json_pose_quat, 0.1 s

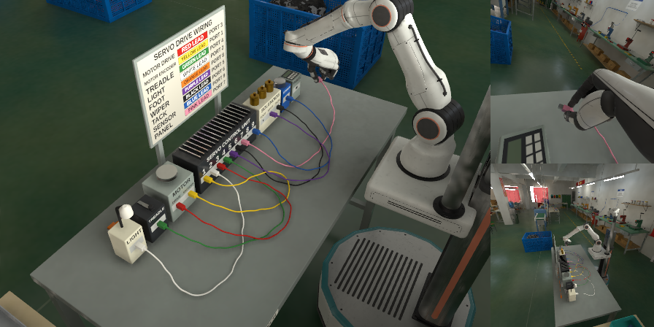R 580 -315 100, 10 -22 -97, -62 -77 11, 0, tips 21 52 176, 22 83 178, 10 64 89, -15 61 79, -31 59 72. Base. Camera -27 1218 1095, 40 -62 -67, -85 -53 -1
{"arm": {"position": [0.580, -0.315, 0.100], "rotation": [0.090, 0.938, -0.325, 0.085], "gripper": 0.000, "thumb": [0.021, 0.052, 0.176], "index": [0.022, 0.083, 0.178], "middle": [0.010, 0.064, 0.089], "ring": [-0.015, 0.061, 0.079], "little": [-0.031, 0.059, 0.072]}, "base": [0.000, 0.000, 0.000]}

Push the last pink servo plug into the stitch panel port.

{"arm": {"position": [0.582, -0.301, 0.102], "rotation": [0.074, 0.961, -0.251, 0.089], "thumb": [0.024, 0.071, 0.169], "index": [0.026, 0.063, 0.171], "middle": [0.010, 0.063, 0.090], "little": [-0.030, 0.059, 0.072]}}
